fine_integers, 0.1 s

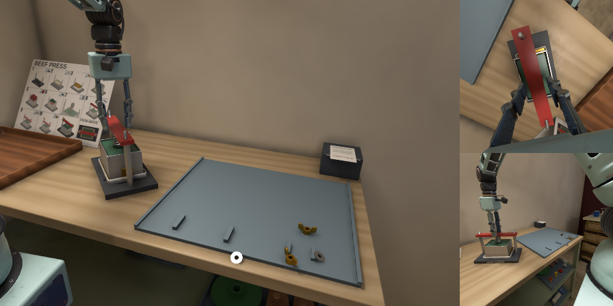R 558 73 172, 0 0 -100, -66 75 0, 48. Base. Camera -173 -371 440, 90 15 -40, 18 -98 5
55757,7339,17197,-11162,29357,58,4761,0,0,0

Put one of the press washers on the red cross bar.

53857,5939,20097,-11161,29351,56,4761,-21,-8,0
